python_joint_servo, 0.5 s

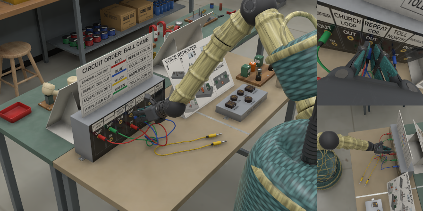R joints 128 15 19 110 14 37 146, 879 -151 136, 82 9 -56, 11 -99 0, 14. Torso joints 687. Camera -275 743 1139, 63 -55 -55, -66 -75 0
arm.servo_j([2.231, 0.268, 0.325, 1.926, 0.243, 0.649, 2.540])
arm.gripper.move(0.014)
torso.move(0.687)

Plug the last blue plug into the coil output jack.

arm.servo_j([2.213, 0.286, 0.337, 1.915, 0.202, 0.663, 2.539])
arm.gripper.move(0.000)
